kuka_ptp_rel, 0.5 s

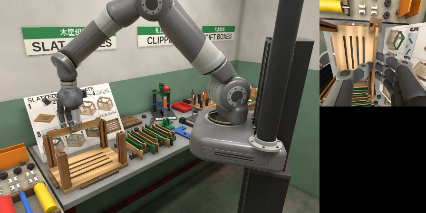R joints -29 36 -24 92 -2 59 17, 663 104 169, 8 -5 -100, 85 -52 10, 1, tips 0 -10 174, 30 14 178, 0 15 177, -30 15 177. Torso joints 761. Base. Camera 54 801 570, 29 -89 -34, -95 -31 0

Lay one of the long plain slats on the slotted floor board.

PTP_REL {A1 2.05, A2 7.24, A3 2.97, A4 1.86, A5 5.88, A6 -10.84, A7 1.68}
GRIP(0.0)
